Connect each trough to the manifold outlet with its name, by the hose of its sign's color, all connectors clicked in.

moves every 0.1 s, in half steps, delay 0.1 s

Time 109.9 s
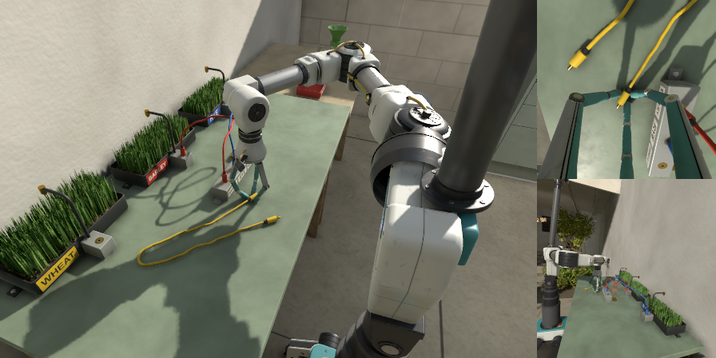C540 R491667429500600500431500573018t500483700i512508699m488508699e561586482

Rt500520493i478486490m521487490
R501500499
Rt500520493i484487492m515488492
hold
hold
hold
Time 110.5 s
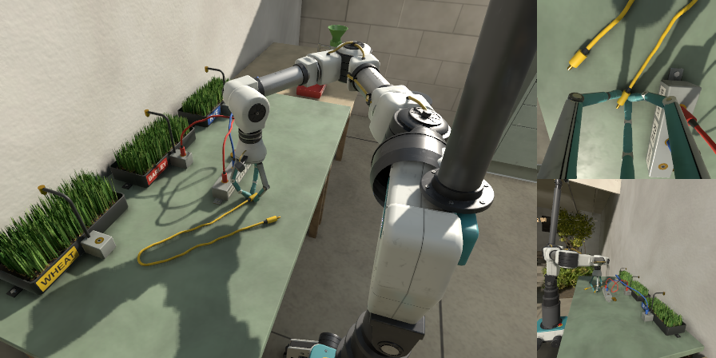C540 R491667429500600500432500573008t500484699i504506697m496506696e561586482

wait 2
R498480496
R494460495e500482500
R491430492503504505500
R488410489505510510500
R485388484508520518500
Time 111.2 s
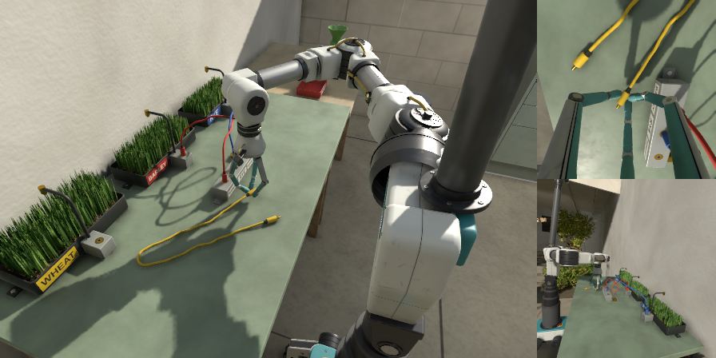C540 R490660429499600501432498574008t500484699i504506697m496506696e561584481

R479374479513528525500
R461374468513532530500
R441386456513534533500e451442483
R420414440511536536500e423438472
R402442427511538539500
